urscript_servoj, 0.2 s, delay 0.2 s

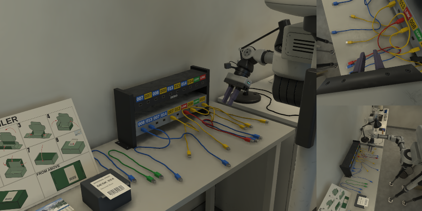R joints 87 85 -93 86 120 -83 -85, 672 -265 905, 8 57 -82, 99 -14 0, 24. Torso joints 664. Camera -183 848 1457, 71 -60 -38, -65 -76 -3
servoj([1.5150, 1.4853, -1.6248, 1.5091, 2.0998, -1.4434, -1.4898])
rq_move(200)
set_torso([0.664])

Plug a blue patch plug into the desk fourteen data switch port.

servoj([1.4379, 1.4938, -1.6443, 1.4628, 2.0723, -1.7092, -1.9083])
set_torso([0.666])
